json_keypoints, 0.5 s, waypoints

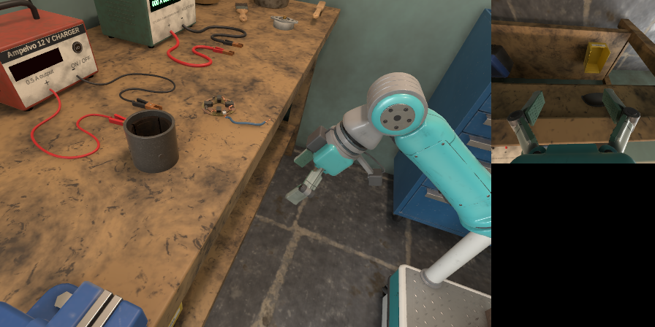R 870 47 813, 47 6 -88, -11 99 1, 96. Camera 846 454 1221, 22 -69 -69, -92 -37 8
{"arm": {"points": [813.3, 39.8, 918.5, 875.8, -11.1, 812.3, 863.5, 104.2, 813.1]}}

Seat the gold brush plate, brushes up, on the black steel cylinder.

{"arm": {"points": [856.0, 14.6, 1024.7, 925.1, -33.7, 921.5, 897.4, 78.8, 915.5]}}
